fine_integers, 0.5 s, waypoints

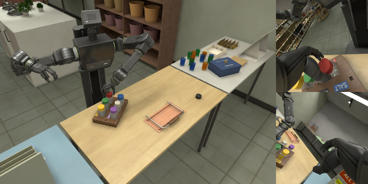R 400 -364 353, 38 32 -87, 67 55 50, 55, tips 12 6 104, 20 73 105, 5 73 105, -8 34 55, -18 33 50. L 372 -28 109, 0 1 -100, 57 82 1, 55, tips 12 -5 105, 20 -73 106, 5 -72 105, -9 -35 52, -18 -34 46. Base. Camera 1409 -392 970, -68 40 -61, 49 87 2
40000,-36367,35291,12059,25700,6911,5451,1223,589,10434,2004,7302,10490,517,7298,10532,-829,3389,5508,-1793,3294,4990,37210,-2761,10891,9438,29959,137,5477,1238,-509,10465,1967,-7264,10577,517,-7228,10541,-878,-3451,5224,-1845,-3370,4626,0,0,0

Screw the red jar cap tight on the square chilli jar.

40007,-36411,35267,12060,25696,6897,5435,1241,608,10436,2002,7318,10490,538,7369,10535,-830,3380,5446,-1786,3300,4969,37253,-2734,10930,-4737,31075,46,5427,1220,-593,10466,1965,-7271,10574,527,-7252,10543,-876,-3464,5470,-1746,-3270,4926,5,-3,0
